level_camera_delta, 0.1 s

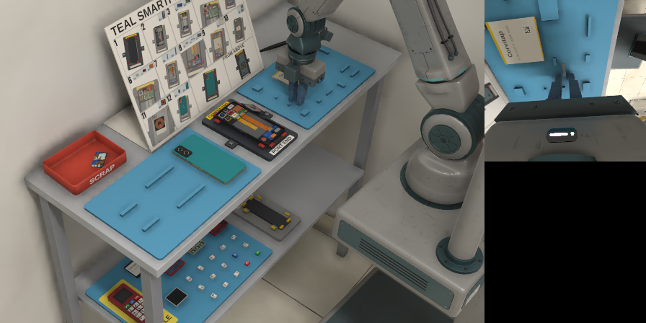R 174 1116 1404, -1 100 0, 78 0 -63, 13. Base. Camera 1134, 3 69 72, 100 -4 0

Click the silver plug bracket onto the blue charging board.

R500500500500500499487 B500500500
